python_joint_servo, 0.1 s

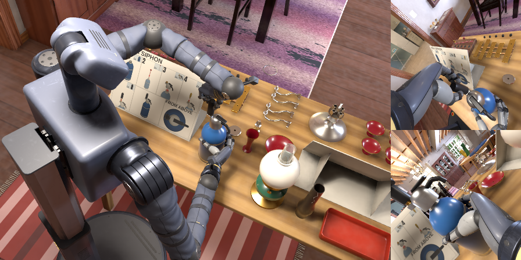R joints 3 26 -38 88 -142 -10 -109, 520 -55 143, 36 92 -13, 93 -36 1, 94, tips 16 -11 123, 22 98 125, 4 98 125, -12 97 122, -27 93 108. L joints 92 -4 -101 75 79 -114 153, 518 -13 313, 0 0 -100, -22 -98 0, 21, tips 15 -27 124, 24 -62 125, 6 -64 125, -10 -40 66, -21 -39 59. Torso joints 826. Base. Camera -195 -606 1392, 43 40 -81, 75 -65 8
right.servo_j([0.059, 0.446, -0.668, 1.527, -2.478, -0.170, -1.911])
right.gripper.move(0.094)
right.move_thumb(0.016, -0.011, 0.123)
right.move_index(0.022, 0.098, 0.125)
right.move_middle(0.004, 0.098, 0.125)
right.move_ring(-0.012, 0.097, 0.122)
right.move_little(-0.027, 0.093, 0.108)
left.servo_j([1.600, -0.068, -1.755, 1.300, 1.371, -1.989, 2.676])
left.gripper.move(0.021)
left.move_thumb(0.015, -0.027, 0.124)
left.move_index(0.024, -0.062, 0.125)
left.move_middle(0.006, -0.064, 0.125)
left.move_ring(-0.010, -0.040, 0.066)
left.move_little(-0.021, -0.039, 0.059)
torso.move(0.826)
base.move(0.000, 0.000, 0.000)

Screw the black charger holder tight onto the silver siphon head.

right.servo_j([0.061, 0.447, -0.677, 1.514, -2.478, -0.172, -1.908])
right.gripper.move(0.079)
right.move_thumb(0.012, 0.018, 0.127)
right.move_index(0.020, 0.079, 0.127)
right.move_middle(0.003, 0.088, 0.126)
right.move_ring(-0.012, 0.093, 0.122)
right.move_little(-0.027, 0.092, 0.108)
left.servo_j([1.628, -0.041, -1.786, 1.383, 1.336, -1.928, 2.581])
left.gripper.move(0.003)
left.move_thumb(0.018, -0.057, 0.113)
left.move_index(0.022, -0.049, 0.120)
left.move_middle(0.006, -0.051, 0.119)
left.move_ring(-0.010, -0.041, 0.063)
left.move_little(-0.021, -0.039, 0.057)
